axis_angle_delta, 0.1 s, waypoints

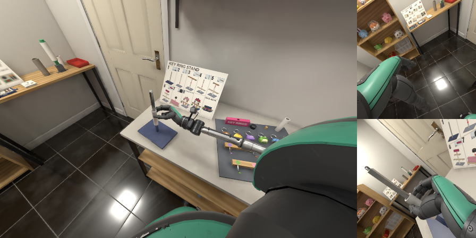R 548 -127 959, 29 96 -1, 96 -29 5, 19, tips 16 29 124, 23 64 125, 6 63 125, -10 43 56, -22 42 51. L 253 463 1276, 11 -17 -98, -82 -57 1, 96, tips 15 12 123, 21 -106 124, 4 -106 125, -13 -107 122, -28 -104 102. Base. Head -25 43. Camera 98 -35 1379, 63 -31 -71, -42 -91 2

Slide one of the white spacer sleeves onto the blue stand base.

right position: 0.1 0.1 -2.0; rotation: 0.29 0.95 -0.14 0.7; gripper: 0.5; thumb: 0.0 1.6 -0.5; index: -0.1 -0.6 -0.2; middle: 0.0 -0.8 -0.3; ring: 0.0 -0.1 0.0; little: 0.1 0.0 0.0
left position: -0.1 0.0 0.0; rotation: -0.76 0.64 0.07 0.6
base: 0.0 0.1 0.0
head: -0.3 -1.1
